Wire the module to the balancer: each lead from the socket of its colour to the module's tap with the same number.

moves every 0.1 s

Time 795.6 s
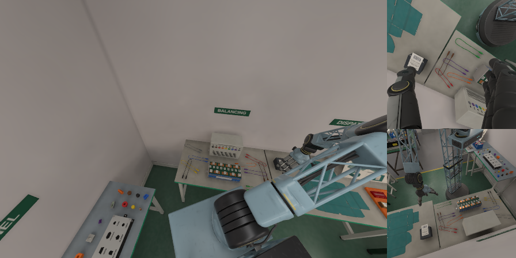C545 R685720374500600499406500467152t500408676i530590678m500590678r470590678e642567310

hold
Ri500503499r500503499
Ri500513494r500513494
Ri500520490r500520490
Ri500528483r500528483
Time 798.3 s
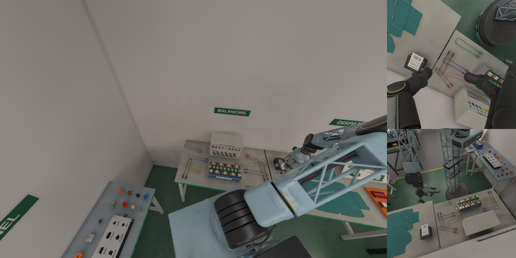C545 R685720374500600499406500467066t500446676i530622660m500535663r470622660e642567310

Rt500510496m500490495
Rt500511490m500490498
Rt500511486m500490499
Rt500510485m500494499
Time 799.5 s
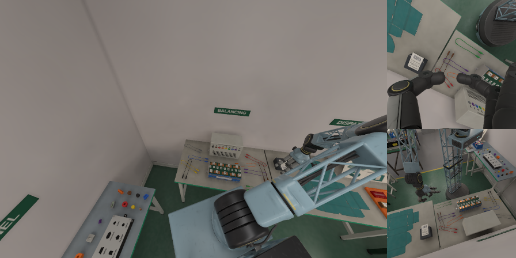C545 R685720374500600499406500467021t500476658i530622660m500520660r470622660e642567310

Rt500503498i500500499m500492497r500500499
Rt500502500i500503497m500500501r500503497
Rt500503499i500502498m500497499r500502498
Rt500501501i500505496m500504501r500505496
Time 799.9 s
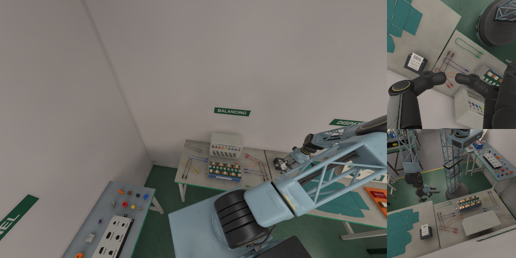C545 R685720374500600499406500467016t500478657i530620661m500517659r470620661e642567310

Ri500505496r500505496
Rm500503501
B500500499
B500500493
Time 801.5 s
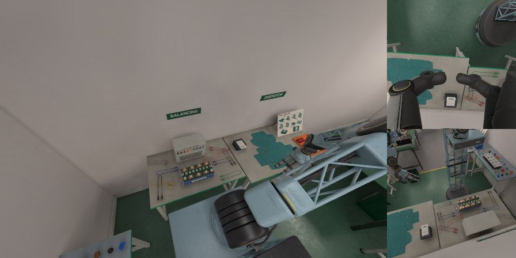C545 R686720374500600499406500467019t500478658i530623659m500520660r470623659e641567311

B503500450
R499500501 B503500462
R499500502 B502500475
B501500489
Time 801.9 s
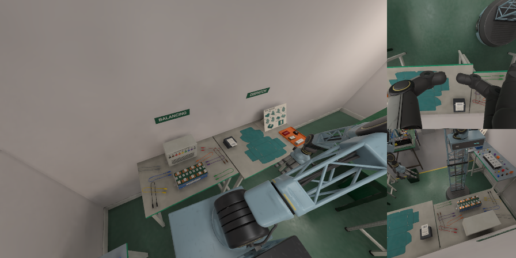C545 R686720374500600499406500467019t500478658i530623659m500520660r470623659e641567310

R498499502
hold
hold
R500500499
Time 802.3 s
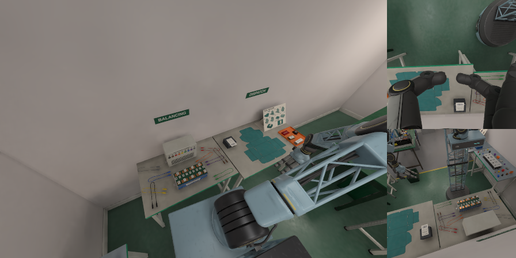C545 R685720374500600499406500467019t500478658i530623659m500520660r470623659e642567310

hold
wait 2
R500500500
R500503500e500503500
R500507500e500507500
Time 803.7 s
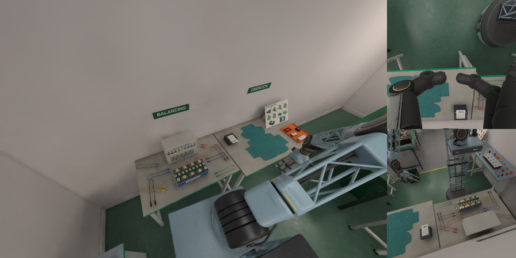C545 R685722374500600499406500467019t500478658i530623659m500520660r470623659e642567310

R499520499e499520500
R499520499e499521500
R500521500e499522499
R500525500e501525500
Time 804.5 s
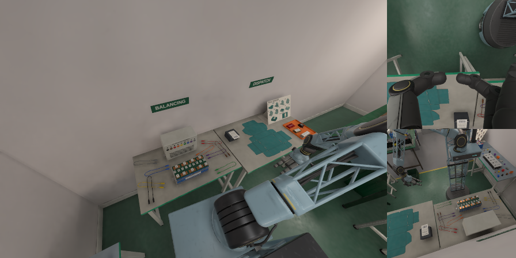C545 R686722374500600499406500467019t500478658i530623659m500520660r470623659e642567310

R499520500e500521500
R500522500e500521500
R500521500e500521500
R499520500e500521500
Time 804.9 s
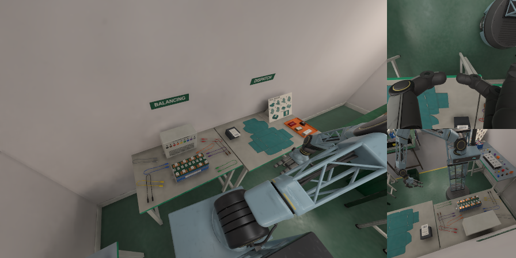C545 R685722374500600499406500467019t500478658i530623659m500520660r470623659e642567310

R500520500e499520500
R500521499e500521500
R500521499e500522500
R500521500e500522499
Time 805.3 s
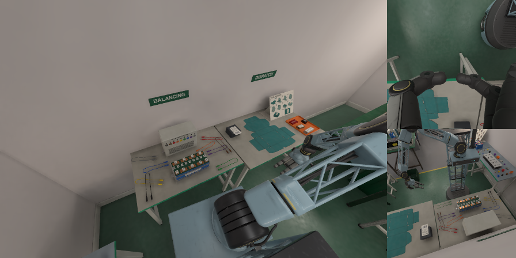C545 R685722374500600499406500467019t500478658i530623659m500520660r470623659e642567310

R499523500e500523500
R499522500e500522500
R500521500e500521500
R500520500e500521500
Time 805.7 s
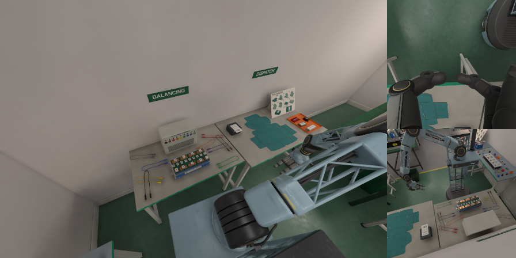C545 R685722374500600499406500467019t500478658i530623659m500520660r470623659e642567310

R500521500e500521500
R500522500e500522500
R500521500e500522500
R499521500e500522500
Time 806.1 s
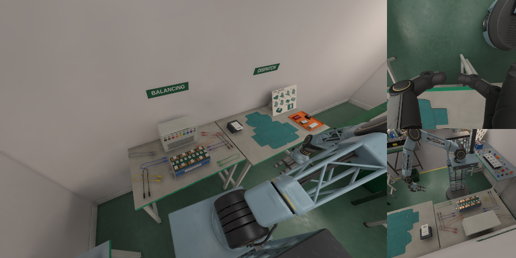C545 R685722374500600499406500467019t500478658i530623659m500520660r470623659e642567310

R499521500e500521500
R500521500e500521500
R500519500e499520500
R500517500e498519499
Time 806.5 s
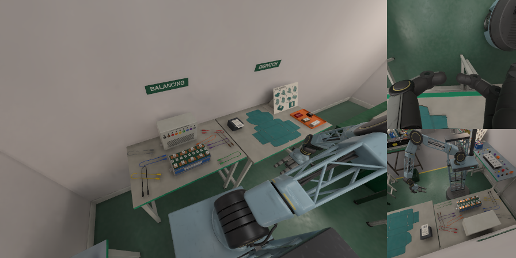C545 R685721374500600499406500467019t500478658i530623659m500520660r470623659e642567310

R499513500e498515498
R500509500e499510499
Re500505499
hold
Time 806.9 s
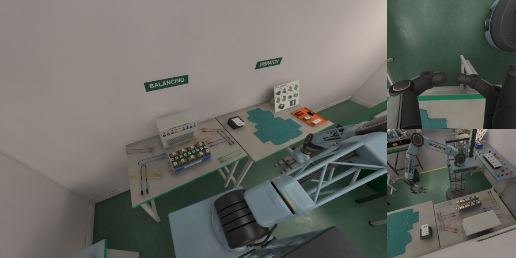C545 R685720374500600499406500467019t500478658i530623659m500520660r470623659e641566310

hold
hold
hold
R493498499500505499500
R485494497499511499500
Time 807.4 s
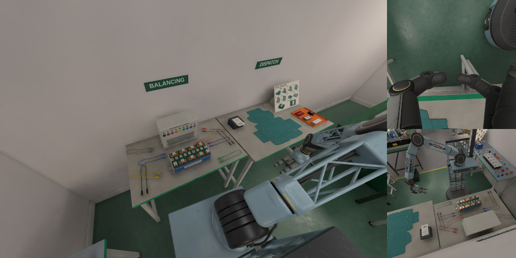C545 R683719374501600499404500471019t500478658i530623659m500520660r470623659e641566310

R473487496499519498500
R464483494498526498500
R456479494498533497500
R452478493497536497500
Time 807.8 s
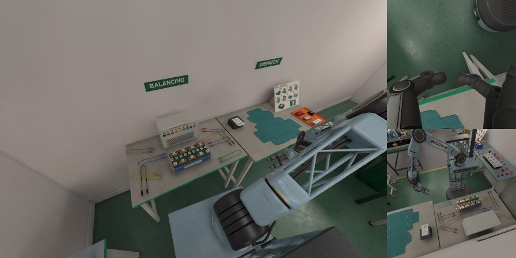C545 R669712372504600497401504509019t500478658i530623659m500520660r470623659e629553317

R450478493497536496500
R449478492497535496500
R446479492497533496500
R444480492497530496500
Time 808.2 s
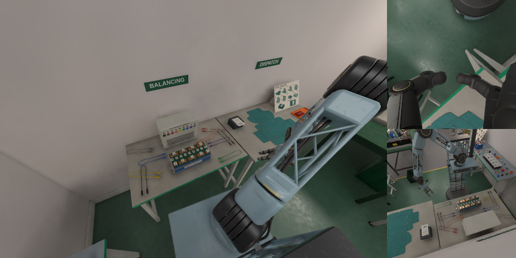C545 R648704369507599491417511554019t500478658i530623659m500520660r470623659e608538327

R442482491497527496500
R442484492497524496500
R442486491497522496500
R443487492497521496500
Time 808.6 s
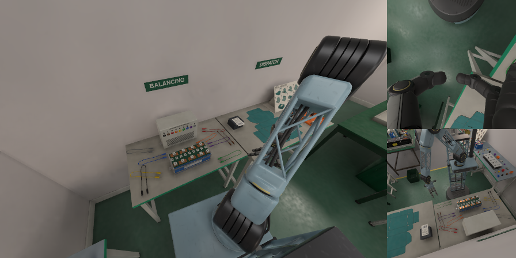C545 R625697365510598486440517578019t500478658i530623659m500520660r470623659e587528333

R443488491498520496500
R444489492498519496500
R445490491498518496500e460487500
R444490492498517495500e467488495
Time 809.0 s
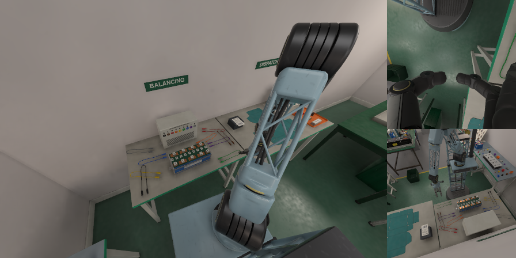C545 R603693361512597481464522591019t500478658i530623659m500520660r470623659e568522334

R443491491498517495500
R443492491499517495500
R442493492499517496500
R442494491499517496500
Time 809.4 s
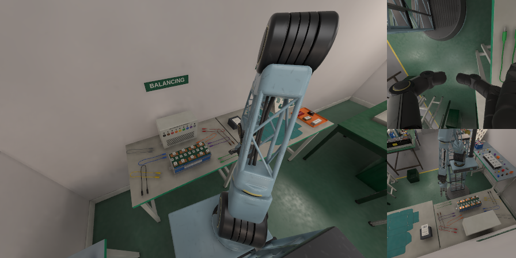C545 R580690358514596477488525596019t500478658i530623659m500520660r470623659e553518332

R441495491499516495500
R439496491499516495500
R437497491500516495500
R437497490500516495500
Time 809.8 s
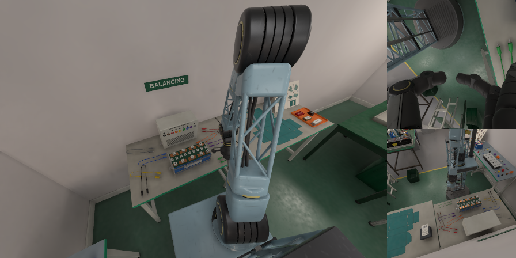C545 R555688354517595473512525596019t500478658i530623659m500520660r470623659e538516330

R436498490500516495500
R434500490500517495500
R433502490500517495500
R433503489500516495500e470504501
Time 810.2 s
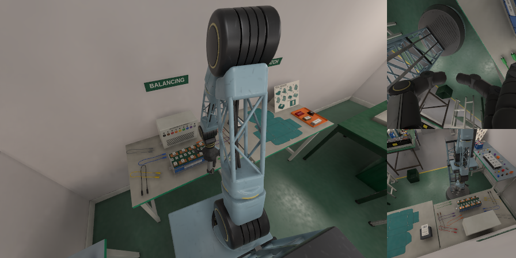C545 R529688350519593470536522591019t500478658i530623659m500520660r470623659e523516329

R433503490500515495500
R433504490501515495500
R433506490501515495500
R433508490501515496500
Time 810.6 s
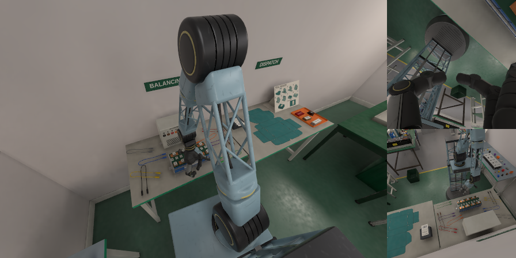C545 R502690346521592467555516582019t500478658i530623659m500520660r470623659e509519329

R434509490501514496500
R434509491501514496500
R433511490501514495500
R433512490501514496500
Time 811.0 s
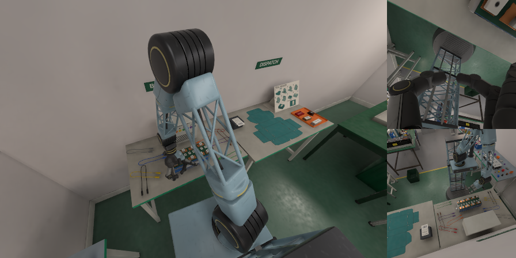C545 R476694341522591465571510570019t500478658i530623659m500520660r470623659e493525329

R434514491502513496500
R435514491502513496500
R436516490502512496500e462523501
R437518490502512496500
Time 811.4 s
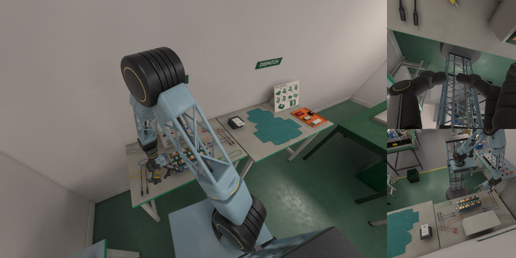C545 R450699337522590464582502556019t500478658i530623659m500520660r470623659e477533328

R438521491502512496500
R438523491502512496500
R438525491502512496500
R442527492502511497500
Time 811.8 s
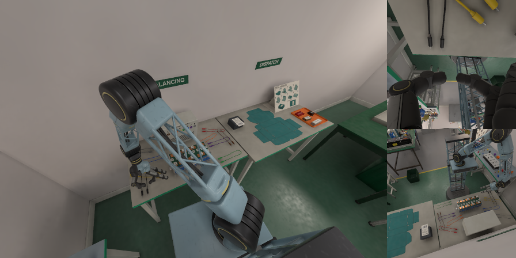C545 R425709333523590462591495542019t500478658i530623659m500520660r470623659e460546327

R451528493502509498500
R462527495502507498500
R476522497502505499500
R487516498
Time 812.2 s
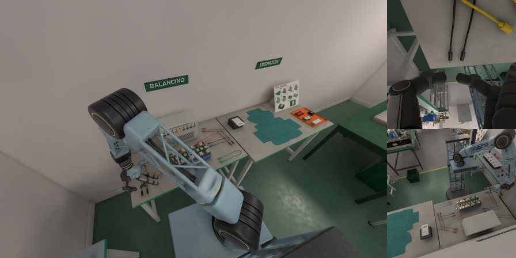C545 R411719331523590463594490534019t500478658i530623659m500520660r470623659e448558325

R496508500
hold
hold
hold
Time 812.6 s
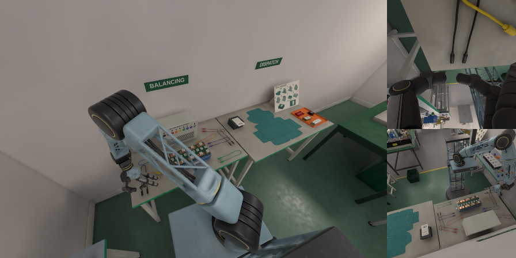C545 R410720331522590463594491534019t500478658i530623659m500520660r470623659e446560325

hold
hold
R501500501
hold
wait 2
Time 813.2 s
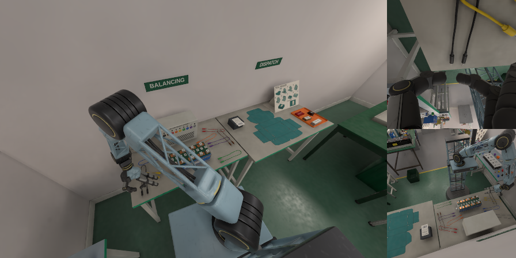C545 R410720331522590463594491534019t500478658i530623659m500520660r470623659e447559325

R502508500
R503517500
R505526500
R506529501
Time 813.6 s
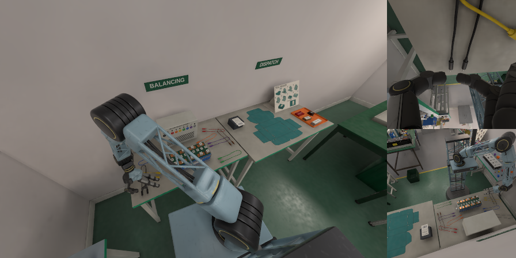C545 R412727331522590463594491534019t500478658i530623659m500520660r470623659e445563327

R505527501501501500500
R503521501
R501513499
R501508499
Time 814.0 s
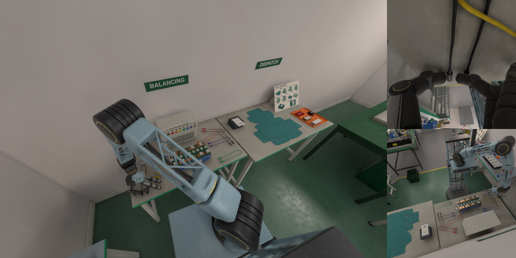C545 R412735332522590463594491533018t500478658i530623659m500518659r470623659e442570329

R501505500
hold
Rm500503503
Rm500504504
hold
R501504500t500504500i500502498m500500503r500502498
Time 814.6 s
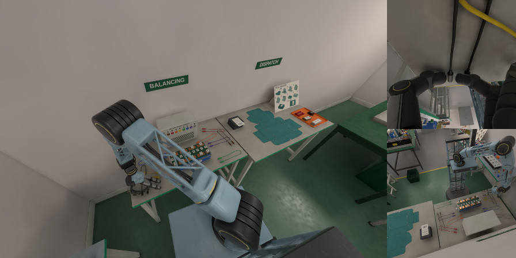C545 R412735332522591464594490533017t500478658i530623659m500518658r470623659e441570328

Rt500505500m500498502
Rt500505500m500497502
Rt500505500m500497502
Rm500498502
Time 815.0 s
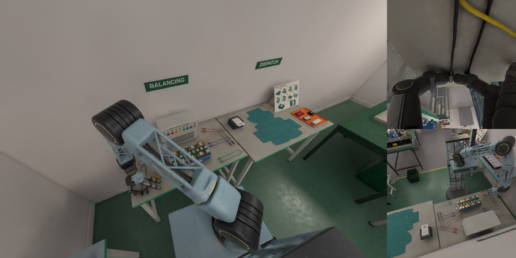C545 R412735332522591464594490533007t500483658i530622659m500513658r470622659e441570328

Rt500504500m500497502
Rt500499500m500501501
Rt500505496i500501499m500491495r500501499
Rt500512492i500497502m500481488r500497502
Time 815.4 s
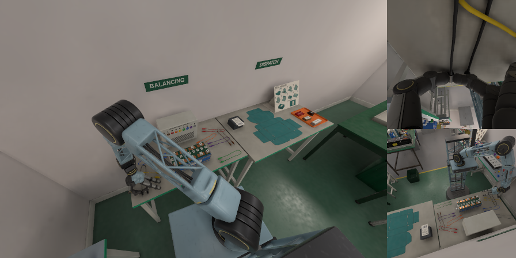C545 R412735332522591464594490533005t500484658i530621660m500512658r470621660e441570328

Rt500517488i500493505m500475482r500493505
Ri500492506m500475483r500492506
Rt500519488i500494505m500474483r500495504
Ri500494505r500498501
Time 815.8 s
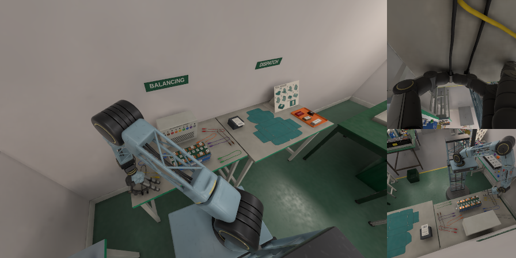C545 R412735332523591464594489533005t500484658i530615665m500512658r470609670e441570328

hold
Ri500493505r500499500
R501503500r500495503
R501498500r500493504
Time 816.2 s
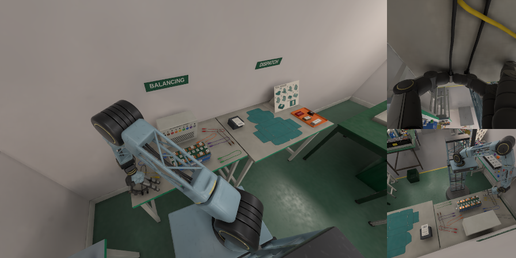C545 R412735332523591464594489533005t500484658i530614666m500512658r470606671e441570328

R501492500499499502500
R500481504499497505500
R501471511499493507500t500518487i500497502m500473482r500496502e523475510
R503463524499487512500t500516488m500475484r500496502e534467517
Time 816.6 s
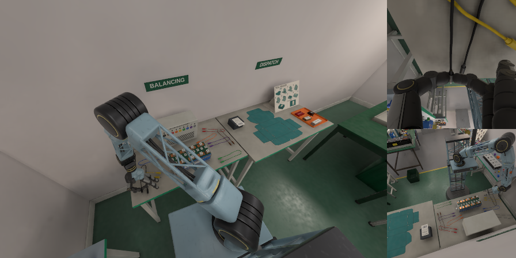C545 R413726335519592465592496539004t500485659i530606671m500512659r470600674e446564329

R505460534500482516500t500518487m500473482
R505461540501478520500m500473481r500497501
R507464541502476521500
R508469539503475521500r500498501
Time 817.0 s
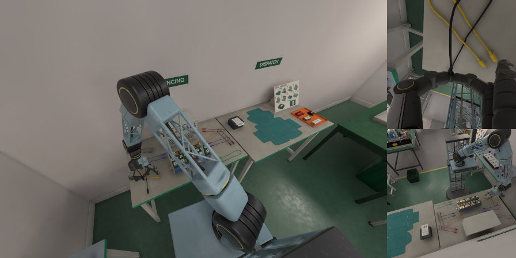C545 R415712350503596471573518566004t500485659i530605672m500512659r470597676e464550338

R509473536504476520500r500498501
R509476532504477518500
R509479529505478517500
R509481527506479517500
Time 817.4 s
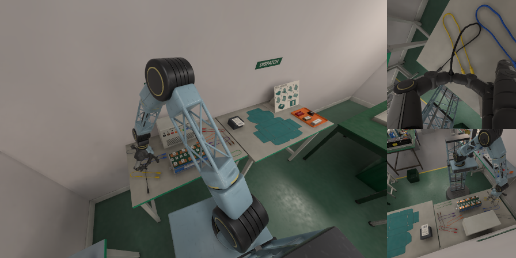C545 R418702363487596475542528586004t500485659i530605672m500512659r470595676e483542347

R510484526507480516500e542491518
R510485525507481515500e541493517
R509486522508481515500
R509487522508481514500
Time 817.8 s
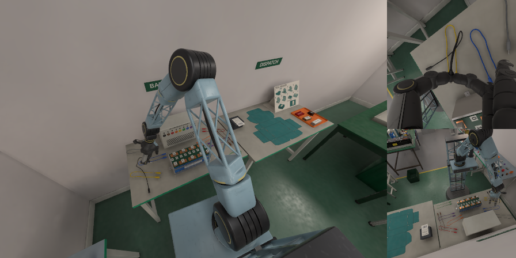C545 R421696373473594481511523597004t500485659i530605672m500512659r470595676e500539354

R511488521509482514500
R511489520510482514500
R511490519510482514500
R511491519511482513500
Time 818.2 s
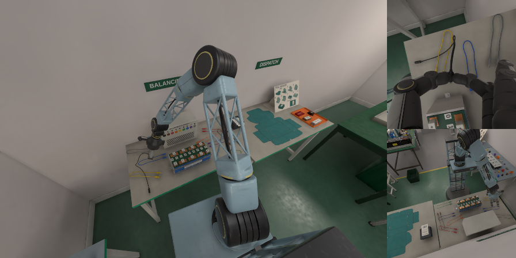C545 R425692381460591485482509598004t500485659i530605672m500512659r470595676e517540361

R511492519512482513500
R512492519513482514500
R514493518514481514500
R515494519516481515500e558523519
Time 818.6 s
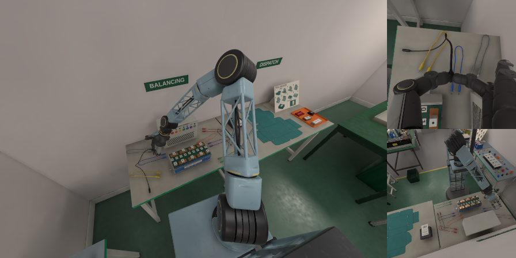C545 R429689388448585489457485589004t500485659i530605672m500512659r470595676e538546369

R515496518518481515500
R516497517519481515500
R518498517520481515500
R519499517522481515500
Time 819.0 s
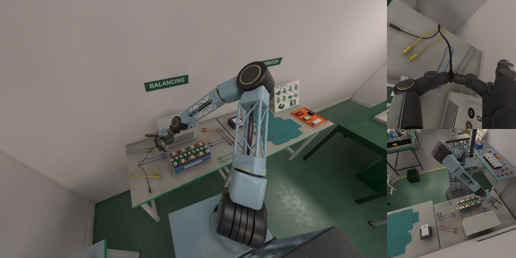C545 R436687395433574495442453567004t500485659i530605672m500512659r470595676e562558375

R520501515524481515500
R520503514525482514500
R520506512525484514500
R520508508524486512500e557560499
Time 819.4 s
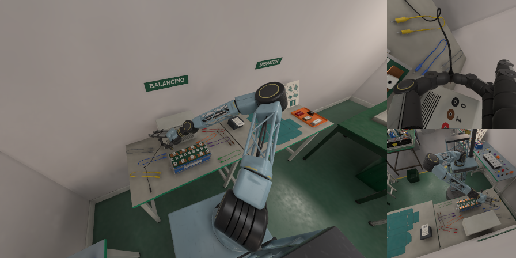C545 R443688401421561501442424530004t500485659i530605672m500512659r470595676e589580378

R520510506524487511500e552561495
R519511506523488511500e550562491
R517513507522489510500
R515513509521490510500
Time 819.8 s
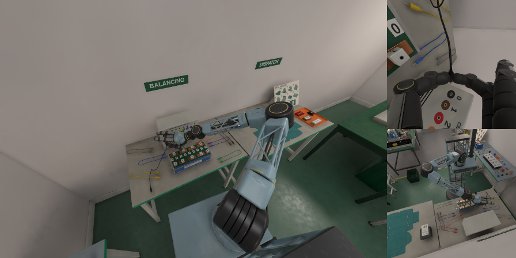C545 R451692404413549504451413495004t500485659i530605672m500512659r470595676e608603376

R510511512517493508500
R502507514510496505500
R496504513505498502500
R496501511
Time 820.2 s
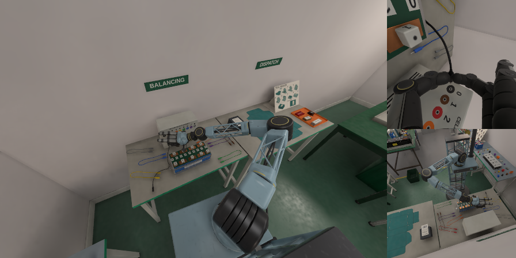C545 R451695409410542505458412480004t500485659i530605672m500512659r470595676e616622373

R498499506t500517488m500475482r500499500
Rt500514490i500501500m500479486r500497501
Rt500510493i500499501m500484491r500495502
Rt500508494i500499500m500487493
